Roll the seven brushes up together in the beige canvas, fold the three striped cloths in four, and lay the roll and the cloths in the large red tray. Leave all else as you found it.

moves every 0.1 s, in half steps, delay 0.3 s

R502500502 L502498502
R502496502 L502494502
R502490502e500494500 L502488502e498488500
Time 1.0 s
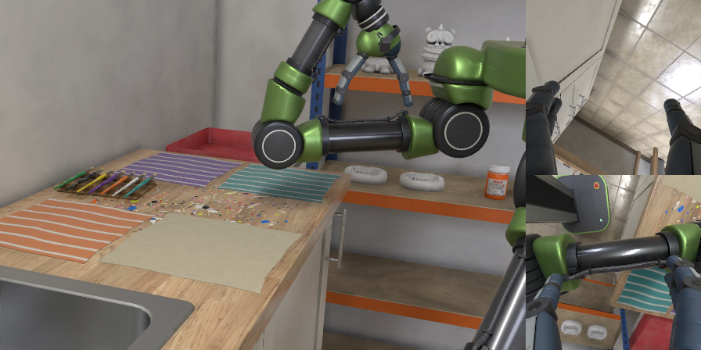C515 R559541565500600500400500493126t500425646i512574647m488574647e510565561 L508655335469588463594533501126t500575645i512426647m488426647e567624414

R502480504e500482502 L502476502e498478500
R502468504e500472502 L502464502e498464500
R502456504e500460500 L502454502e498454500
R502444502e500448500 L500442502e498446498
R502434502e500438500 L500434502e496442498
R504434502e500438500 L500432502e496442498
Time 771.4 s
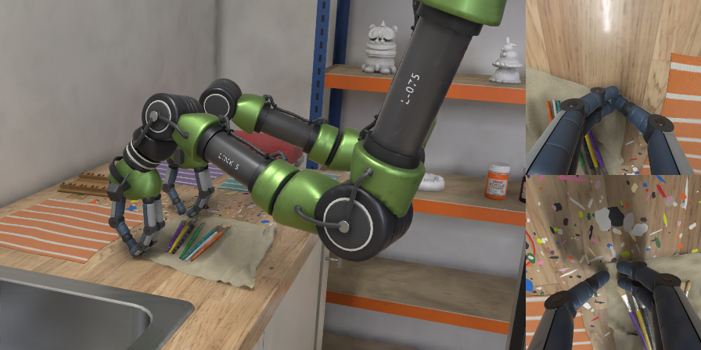C515 R466599544502600499594498467008t500487646i512512647m488512646e565562531 L451598490502600499405502532000t500506646i512498648m488496648e535562437

hold
Rt500501499
R502496500
hold
hold
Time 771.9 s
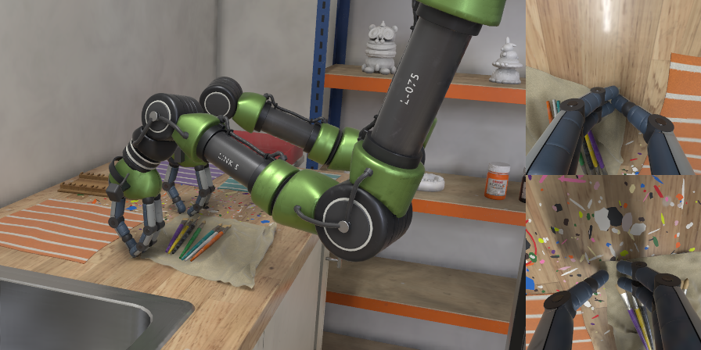C515 R466598544502600499594498466010t500486646i512512647m488512646e566562530 L451598490502600499405502532000t500506646i512498648m488496648e535562437

hold
R506498498t500496500i500504500m500505500
R510498497t500491500i500509500m500509500
R512496495t500492500i500508500
R512496495
hold
R506498498
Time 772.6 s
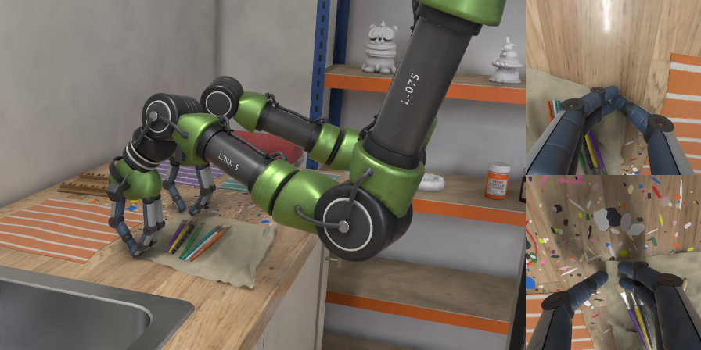C515 R467597544501600499594498466015t500483645i512516647m488515646e566562530 L451598490502600499405502532000t500506646i512498648m488496648e535562437

hold
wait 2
R504502500
R504506498
R504508498
R504508498
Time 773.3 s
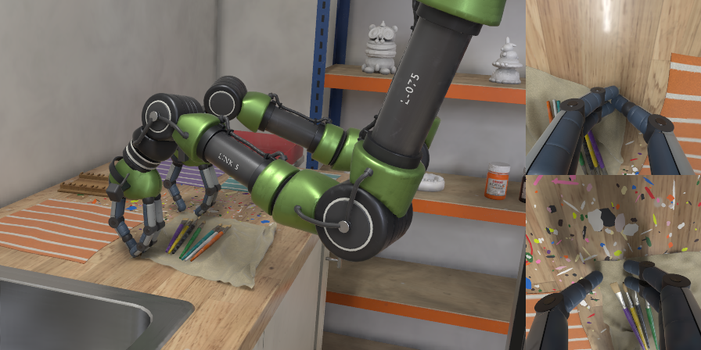C515 R468597543501600499594498466026t500478645i512521647m488521646e567562530 L451598490502600499405502532000t500506646i512498648m488496648e535562437

R504508498
R504508498
hold
hold
hold
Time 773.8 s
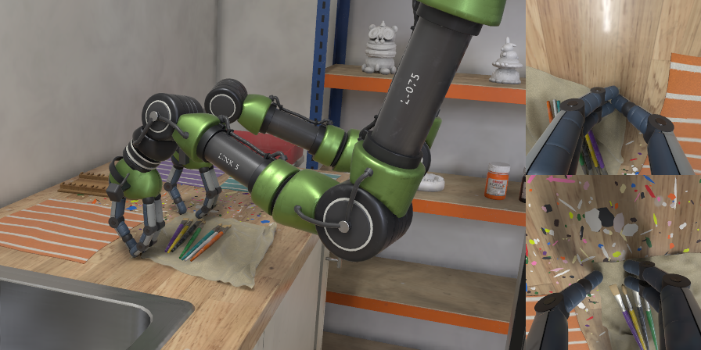C515 R468599543501600499594498466026t500478645i512521647m488521646e568562530 L451598490502600499405502532000t500506646i512498648m488496648e535562437

hold
R504502500500500498500t500502500i500497500m500498500
Rt500504500i500495500m500495500
hold
Rt500504500i500495500m500495500
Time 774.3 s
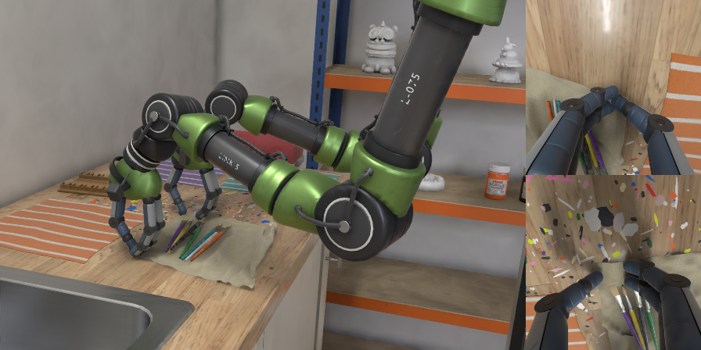C515 R468599543501600499594499466025t500478645i512521647m488521646e568562530 L451598490502600499405502532000t500506646i512498648m488496648e535562437

Rt500504501i500495500m500495500
Ri500495500m500495500
Rt500504500i500495500m500495500
Rt500505500i500495500m500495500
Rt500505500i500495500m500495500
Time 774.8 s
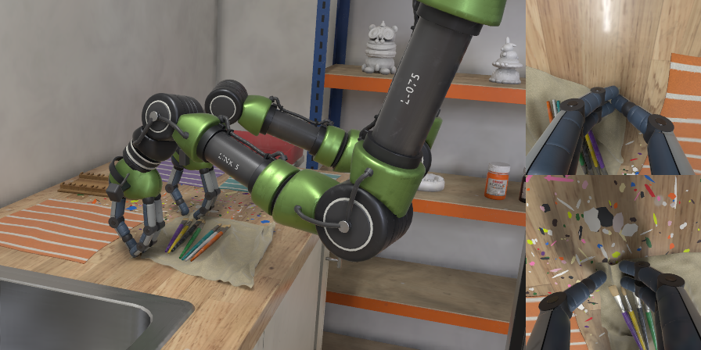C515 R468599543502600499594498466014t500483645i512515647m488515646e568562530 L451598490502600499405502532000t500506646i512498648m488496648e535562437

Rt500504500i500495500m500495500
Rt500504500i500495500m500495500
Rt500504500i500494500m500495500
Rt500504500i500494500m500495500
Rt500504500i500494500m500494500
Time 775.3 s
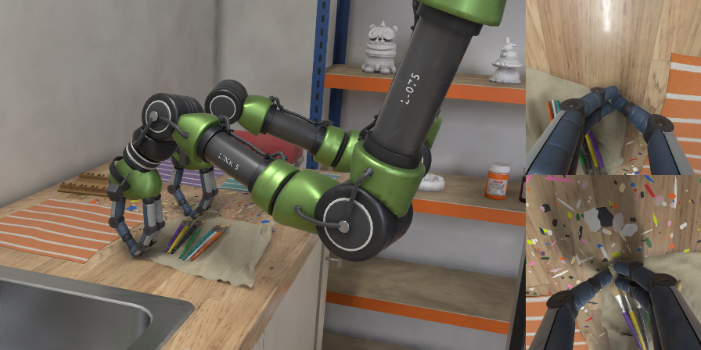C515 R469599543502600499594498466001t500490645i512509647m488508647e568562530 L451598490502600499405502532000t500506646i512498648m488496648e535562437

Rt500505500i500497500
Rt500504498i500496498m500497498
Rt500508497i500492497m500494497
Rt500511495i500489496m500491496
hold
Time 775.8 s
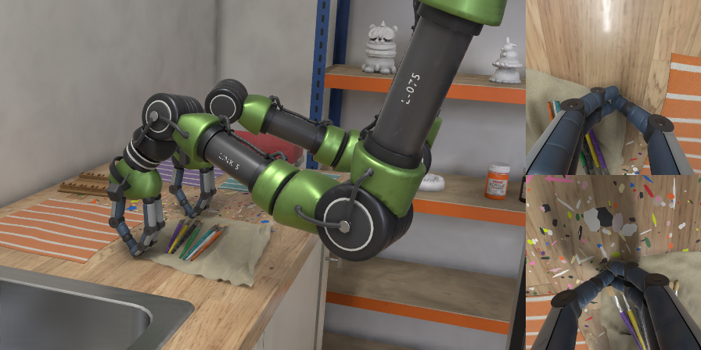C515 R469599543502600499594498466000t500492647i512504648m488503648e568562530 L451598490502600499405502532000t500506646i512498648m488496648e535562437

Ri500490496
hold
hold
hold
R502502500t500512494i500489495m500492496 L502496500t500482490m500516492
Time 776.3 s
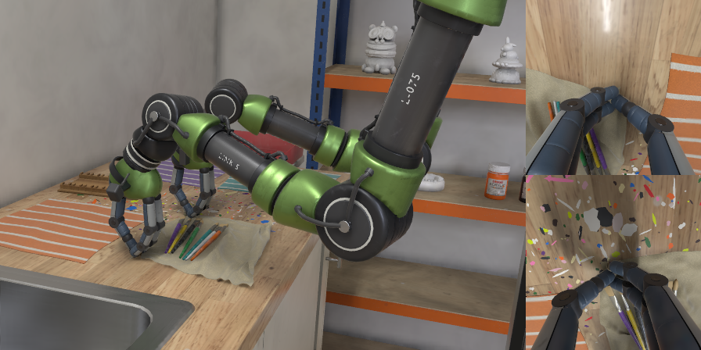C515 R469599543502600499594498466000t500493646i512504648m488501647e568562530 L451598490502600499405502532000t500506646i512498648m488496648e535562437

R502500500t500517491i500485492m500488493 L504494500t500481490
R502498500t500519490i500484492m500486493 L504490500
R504494500 L504488500
R504490500i500484492 L506486498
R504486498 L506484498
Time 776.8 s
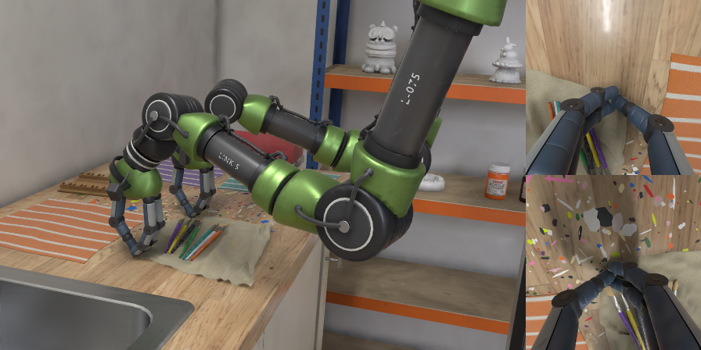C515 R469599543502600499594498466000t500493646i512503648m488501647e568562530 L451597490502600499405502532000t500506646i512498648m488496648e535562437

R504486498 L506484498
R504486498 L506484498
R502486500 L506484498
R502488500 L506486498
R502490500 L504490500
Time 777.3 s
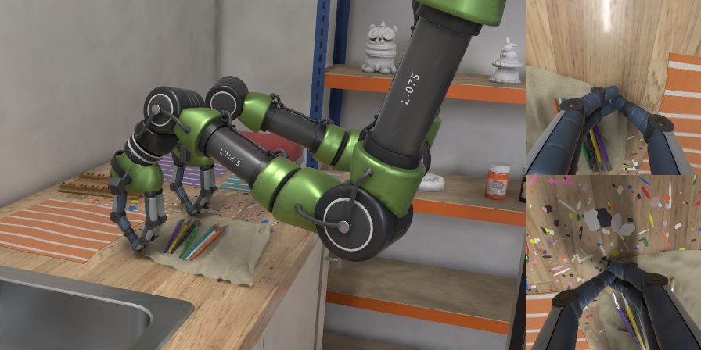C515 R469597543502600499594498466000t500493646i512503648m488501647e568562530 L451595490502600499405502532000t500506646i512498648m488496648e536562437

hold
hold
hold
hold
hold
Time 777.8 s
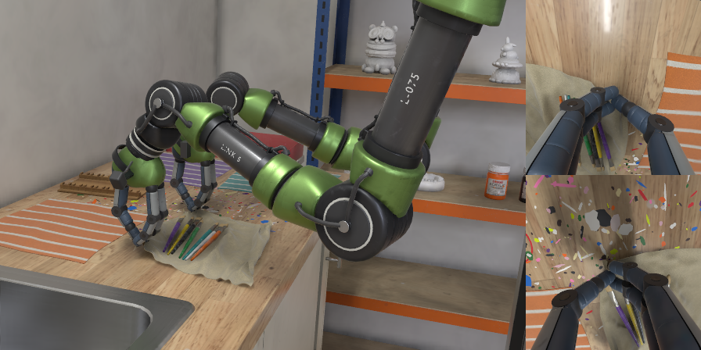C515 R469595543502600499594498466000t500493646i512503648m488501647e568562530 L452593490502600499405502532000t500506646i512498648m488496648e535562437

R502498500502500504500 L504496498502498504500
R504496500503500508500 L506492498503498508500
R506496498505500512500 L510488495505498512500
R508494497505502514500 L512486495505498514500
R508492497505502516500 L512484495505498516500
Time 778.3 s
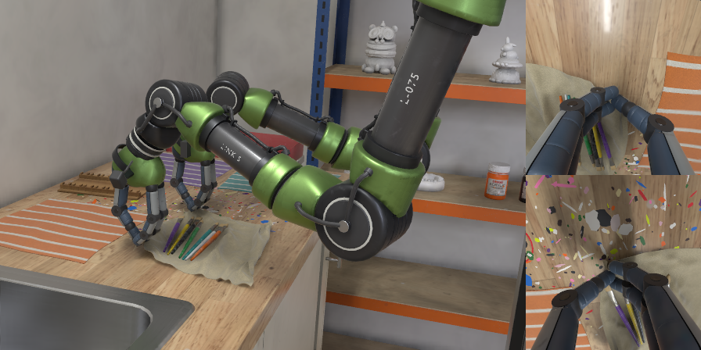C515 R469595543502600499594498466000t500493646i512503648m488501647e568562530 L452592490502600499405502532000t500506646i512498648m488496648e536562437

R508490497505502518500 L514484495505498518500
R510490499505502520500 L514484495505498520500
R512488499505502520500 L514486495505498520500
R514488497505502520500 L516486495507498520500
R514486495505500518500 L516486495507498518500
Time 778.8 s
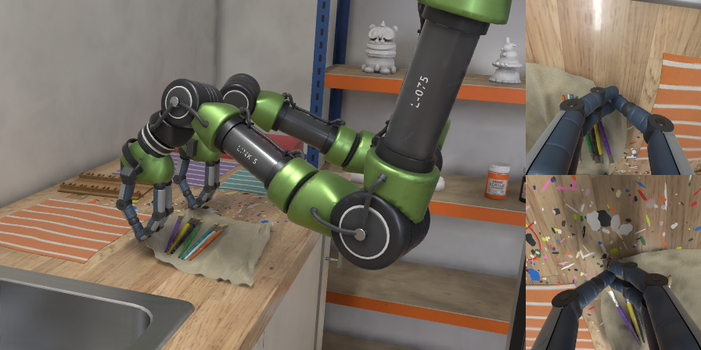C515 R470594542492600502593508465000t500493646i512503648m488501647e574564529 L454590489492600502405491531000t500506646i512498648m488496648e541563434

R514486495505500518500 L516486493507498518500
R516486495505500518500 L514488493505498518500
R516484497505500516500 L516490493505498516500
R516484495505500516500 L516490495505500514500
R516486495505500514500 L514490495505500514500
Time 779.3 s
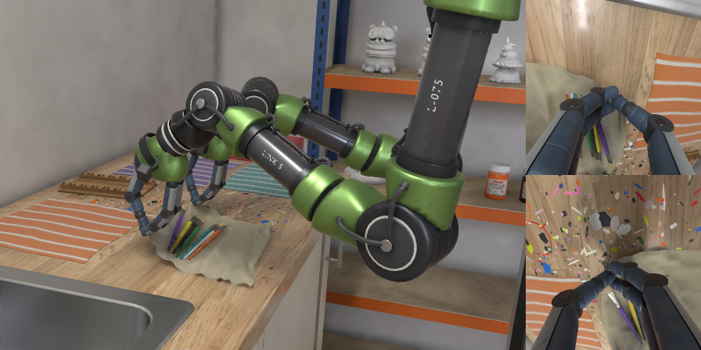C515 R472591542479598506591522465000t500494646i512503648m488501647e583565529 L456587488479597507407477529000t500506646i512498648m488496648e549565429

R514488495505500512500 L512494495505500512500
R510492497
hold
hold
hold
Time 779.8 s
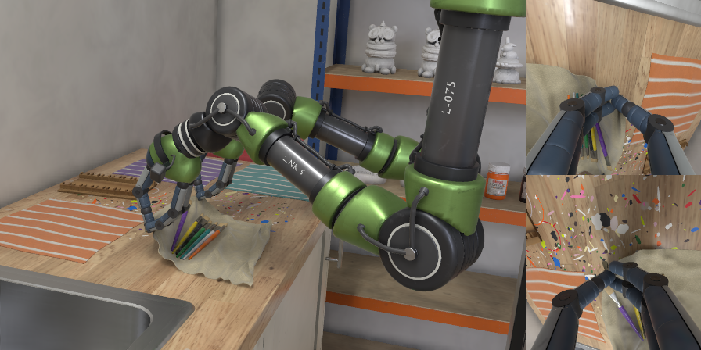C515 R474588541469594510588533466000t500494646i512503648m488501647e591565528 L458585487469594510410467527000t500506646i512498648m488496648e555565424

hold
hold
hold
hold
L502498500
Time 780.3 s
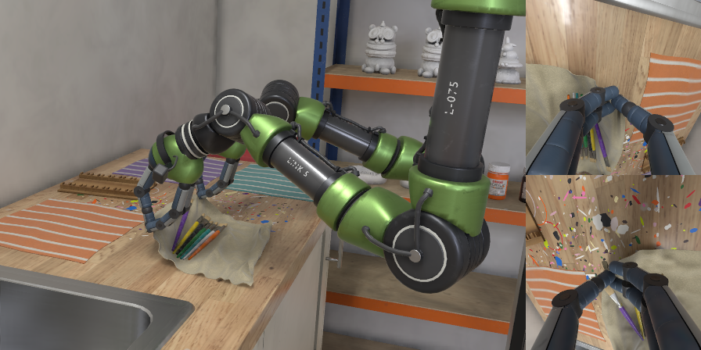C515 R475588541467594510588534467000t500494646i512503648m488501647e592565528 L458585487467594511410466527000t500506646i512498648m488496648e556565423

hold
hold
hold
hold
hold
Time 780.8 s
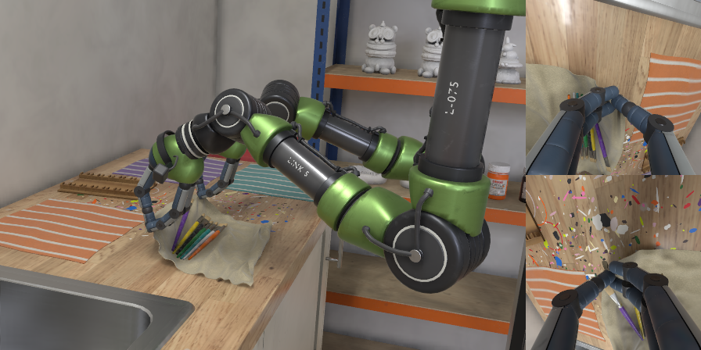C515 R475588541467594510588534467000t500494646i512503648m488501647e592565528 L459585487467594511410466527000t500506646i512498648m488496648e555565423

hold
hold
hold
R504498500500500504500 L504498498500498502500
R506496498503500508500 L506496498502498506500
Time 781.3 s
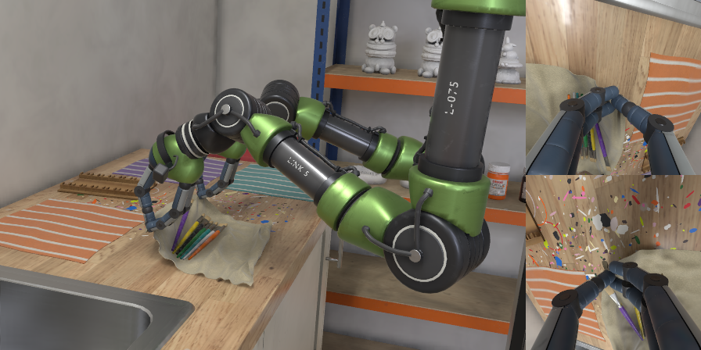C515 R475588541467594510588534467000t500494646i512503648m488501647e592565528 L459585487467594511410466527000t500506646i512498648m488496648e555565423

R510494497503502514500 L508496497503498510500
R512494497505502516500 L510494497505500512500
R514494497505502518500 L510494495505500514500
R514494497505500518500 L512494495505500514500
R512492497505500520500 L510494495505500514500
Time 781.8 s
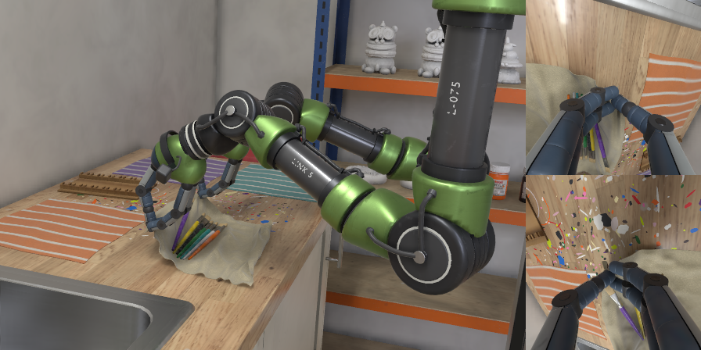C515 R475587541463592512586539467000t500494646i512503648m488501647e594565528 L459585487464593511411462526000t500506646i512498648m488496648e557565422

R512494497505500518500 L510496495505500514500
R512494497505502518500 L510496495505498514500
R512494497505502518500 L512496495505498514500
R514494497505502520500 L512496497505498514500
R514494497505500520500 L510496497505498514500
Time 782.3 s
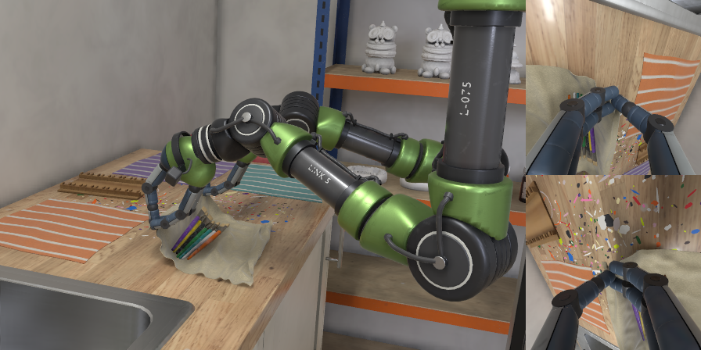C515 R477586541453587515581549468000t500494646i512503648m488501647e602564528 L460584486456589514415454524000t500506646i512498648m488496648e561565418

R512494497505500518500 L510496495505500514500
R510494497503500516500 L508494497505500514500
R508496497503500510500 L508496497
hold
hold
